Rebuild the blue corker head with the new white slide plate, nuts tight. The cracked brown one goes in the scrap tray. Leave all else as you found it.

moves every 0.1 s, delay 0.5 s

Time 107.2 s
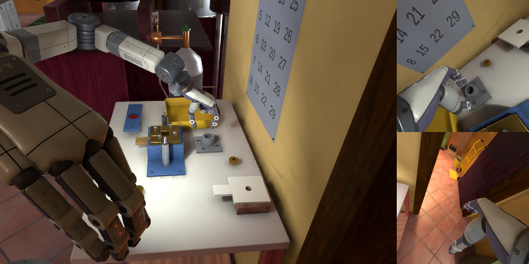C535 R475551293500600500592500461096t515488623i521606624m504606625r487607622l472604602e399549257 L508626447502600500400502493041t515480624i524424626m506424625r490460566l479461559e412563483

L489513496
L499511499
hold
hold
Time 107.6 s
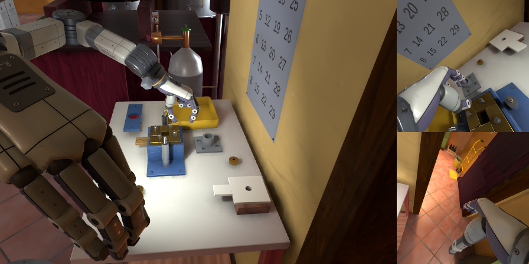C535 R475551293500600500592500461096t515488623i521606624m504606625r487607622l472604602e399549258 L491618440507600501401507491040t515480624i524426625m506425626r490460566l479461560e398561488

hold
hold
hold
hold
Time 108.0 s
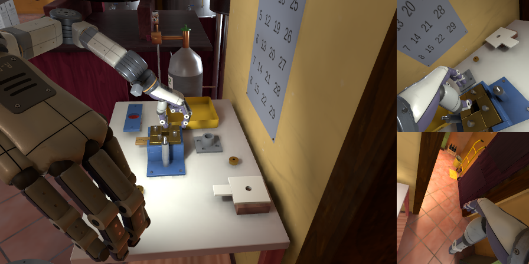C535 R475551293500600500592500461096t515488623i521606624m504606625r487607622l472604602e399549258 L486622438507600501401507491042t515481625i524425625m506425625r490460566l479461560e395561489

L500506500
L500513500
L500518501
L500518501
L500516501
L500513500t500494500i500505500m500505500
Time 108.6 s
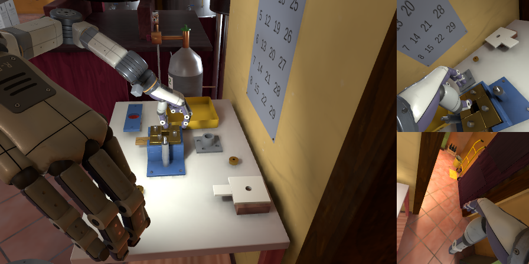C535 R475551293500600500592500461096t515488623i521606624m504606625r487607622l472604602e399549258 L486622438507600501401507491042t515481625i524425625m506425625r490460566l479461560e396561489

L500508500
Li500505500m500505500
Lt500501500i500505500m500505500
Li500505500m500505500
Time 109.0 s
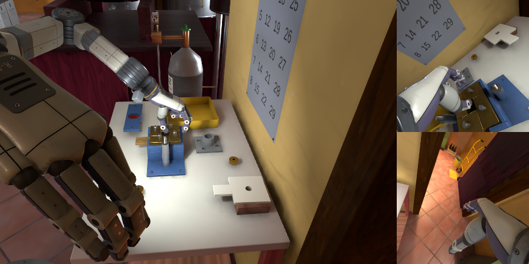C535 R475551293500600500592500461096t515488623i521606624m504606625r487607622l472604602e399549258 L486628438507600501401507491042t515481625i524425625m506425625r490460566l479461560e397561489

Lt500498500i500501500m500501500
Lt501482496i499506498m500505498r500500498l500500499
Lt503468490i498512496m500511495r500500497l501500497
Lt504460484i498518494m499517492
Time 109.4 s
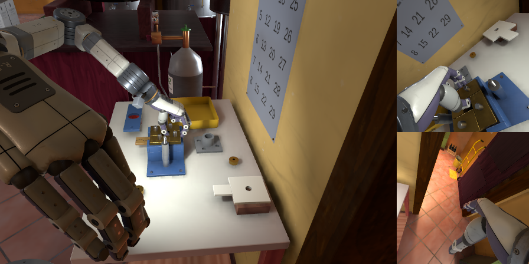C535 R475551293500600500592500461096t515488623i521606624m504606625r487607622l472604602e399549258 L486631438507600501401507491034t515478625i524430625m506429625r490460566l479461560e398561489

Lt504463485r500500497
Lt504463485i498520494m499518493r500500497l501500497
hold
Lr500500497
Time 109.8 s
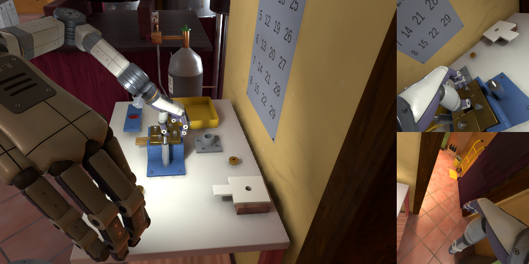C535 R475551293500600500592500461096t515488623i521606624m504606625r487607622l472604602e399549258 L486631438507600501401507491032t515478625i524431626m506431625r490460566l479461560e398561488

L501499500r500500497l500500498
L501496499
L500491499500501500500r500499497l500500498
L500485499
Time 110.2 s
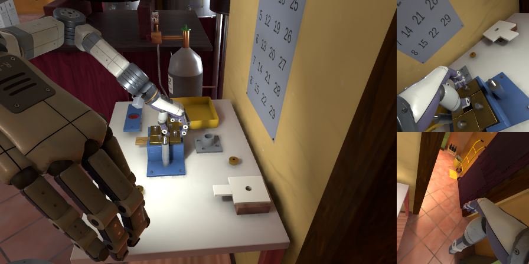C535 R475551293500600500592500461096t515488623i521606624m504606625r487607622l472604602e399549258 L486631438507600501401507491029t515475624i524431625m506431625r490460562l479461556e398561489

L500481500
L500480500500500500500r500499499l500499499
L500479500
L504477498
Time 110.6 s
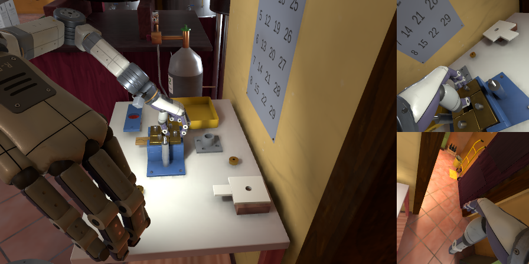C535 R475551293500600500592500461096t515488623i521606624m504606625r487607622l472604602e399549258 L486631438507600501401507491029t515476624i524432625m506432625r490460559l479461553e398561489

L510473495r499499499l500499499
L522479489500499500500
L536493481
L546511476500499500500r500498499l500499500
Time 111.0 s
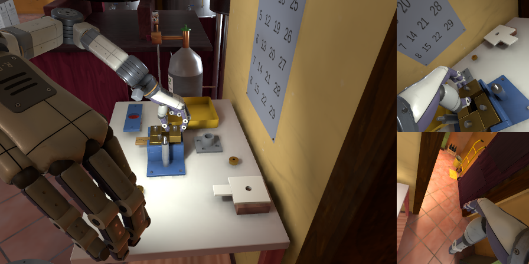C535 R475551293500600500592500461096t515488623i521606624m504606625r487607622l472604602e399549258 L486624438507600501401507492029t515476624i524432625m506431625r490459557l479460552e396561489

L549522475
L543532479499499500500
L533542483500499499500
L521546489500498499500e528507480
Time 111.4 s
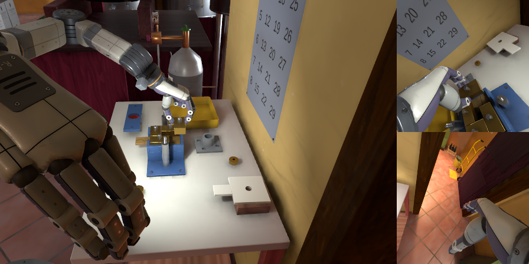C535 R474551293500600500592500461096t515488623i521606624m504606625r487607622l472604602e399549258 L492616436507600501401507491029t515476624i524432625m506432625r490458556l478459551e399561488

L512544494e518508485
L506533498e512505490
L501524500e505507495
L500513500t502480495i499510498m500509497e502504498
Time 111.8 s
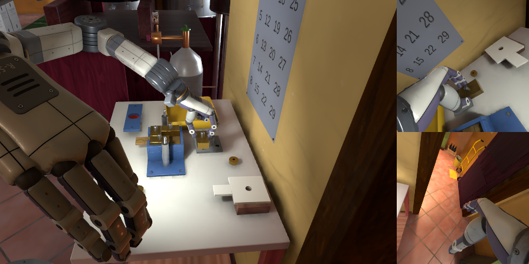C535 R475552293500600500592500461096t515488623i521606624m504606625r487607622l472604602e399549258 L510626427506600501401506490029t515476624i524432625m506431625r490457555l478458551e418563480

L499505500t501500500i500500501m500501500
Lt500502500i500498500m500498500
Lt500504500i500496500m500496500
Lt500507499i500493499m500492499r500501502l500501501
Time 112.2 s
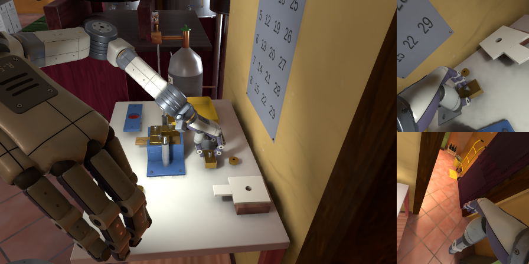C535 R475552293500600500592500461096t515488623i521606624m504606625r487607622l472604602e399549258 L514642425507600501401507489029t515476624i524432626m506432625r490457555l478458551e426567473

Lm500493500r500504504l501502505
Lt500503500i500497500m500498500r500501505l500501503
L500499500t500499500r500501503l501502505
L500491500i500501500r500499505l501501504
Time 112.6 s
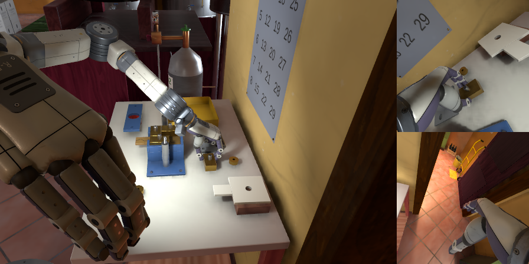C535 R475551293500600500592500461096t515488623i521606624m504606625r487607622l472604602e399549258 L514644425507600501401507489034t516478625i524430626m506430626r490457555l478458551e427568473

L500481500
L499471501500501501500
L496466501500501502500t499506500i500494500m500494500r500500502l500500502
L486460502499501504500t499513500i500487500m500486500
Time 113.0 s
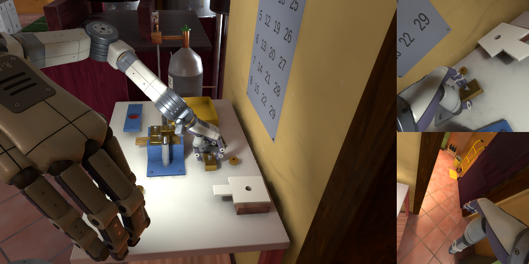C535 R475551293500600500592500461096t515488623i521606624m504606625r487607622l472604602e399549258 L514644425507600501401507489045t515484624i524424626m506423625r490459560l478460554e427568473

L474458504499500505500
L464459506500500506500t500508500m500492500r500501501
L458462507500501506500
L454469508500501507500
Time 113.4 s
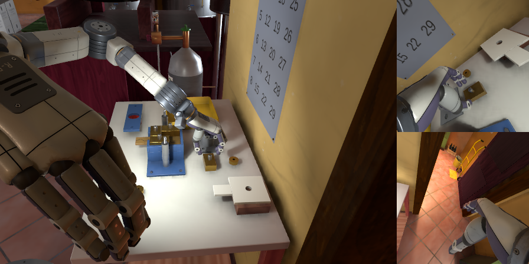C535 R475551293500600500592500461096t515488623i521606624m504606625r487607622l472604602e399549258 L514636425507600501401507489043t516482624i524425626m506425625r490459564l479461558e425567474

L451476509499501507500
L448487510499500507500
L448498510500500507500
L459513507500500506500
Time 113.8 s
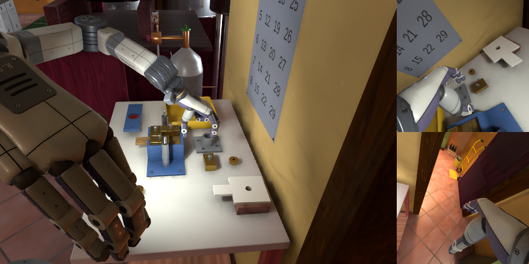C535 R475551293500600500592500461096t515488623i521606624m504606625r487607622l472604602e399549258 L504621427500600500401500489068t515495624i524412626m506411625r490459566l478461560e418563479

L473523504500501505500
L487525502
L496519501
L500510500
